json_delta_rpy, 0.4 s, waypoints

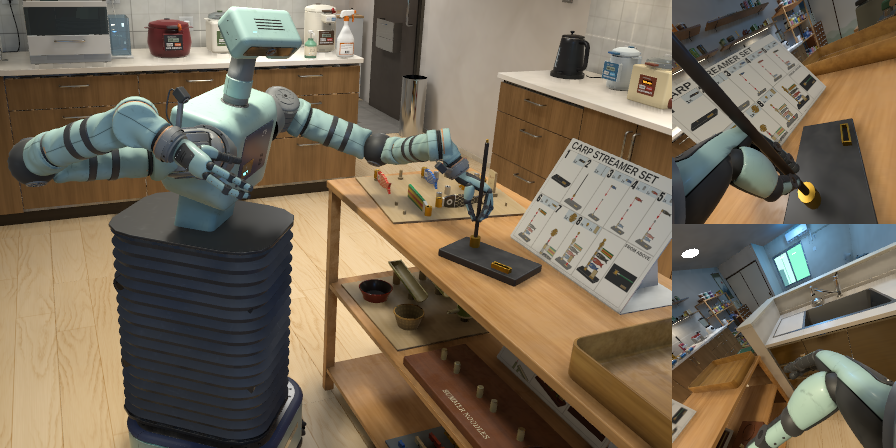R 296 -478 343, 72 57 -39, 53 -82 -21, 81, tips 13 -10 103, 18 89 104, 3 90 105. L 678 83 101, 10 -25 -96, -98 -17 -6, 1, tips 13 -31 104, 20 -43 105, 5 -46 105. Base. Camera 748 -1523 732, -24 89 -39, 96 27 3

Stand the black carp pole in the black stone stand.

{"right": {"position": {"x": -0.1, "y": -0.3, "z": -0.1}}, "left": {"position": {"x": -0.4, "y": -0.8, "z": -0.5}, "grip": 0.25, "thumb": {"thumb_x": -0.2, "thumb_y": 10.1, "thumb_z": 0.1}, "index": {"index_x": 0.3, "index_y": -15.3, "index_z": -0.6}, "middle": {"middle_x": 0.1, "middle_y": -12.3, "middle_z": -0.7}}, "base": {"forward": 0.1, "left": 0.1, "turn_left": 0.0}}
